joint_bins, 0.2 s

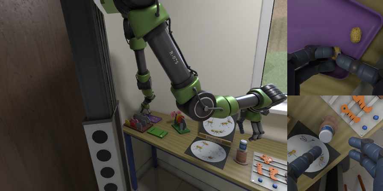R joints -10 21 71 -140 87 -83, 582 -58 962, 0 0 -100, 5 -100 0, 43, tips 0 -31 146, 12 30 147, -12 30 147. L joints 78 16 46 -46 -59 -82, 114 674 787, 1 0 -100, -88 47 0, 2, tips 0 10 130, 12 -11 131, -12 -7 130. Torso joints 809. Base. Camera 61 -604 1381, 3 96 -27, 99 -6 -9

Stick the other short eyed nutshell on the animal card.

128 128 128 128 128 128 88 128 128 128 128 128 128 128 128 128 128 127 131 129 127 127 0 128 128 128 128 128 128 128 128 128 128 128 128 128
